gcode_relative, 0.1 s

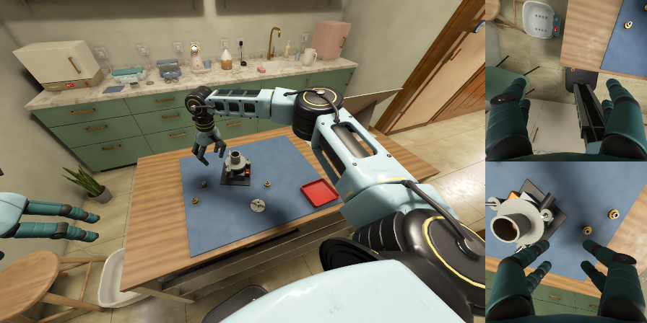R 570 -141 147, 1 0 -100, -19 98 0, 47, tips 19 -32 131, 19 32 131, -19 31 131, -19 -32 131. L 352 214 295, 0 0 -100, 0 -100 0, 112, tips 19 66 131, 19 -66 131, -19 -66 131, -19 66 131. Base. Head -28 47. Camera 125 -37 585, 60 -33 -73, -47 -88 0

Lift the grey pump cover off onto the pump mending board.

T1 G91 G1 X-1.9 Y-17.5 Z1.4 A0.1 B-0.2 C-0.8 S46.9
T2 G91 G1 X0.0 Y-0.3 Z0.1
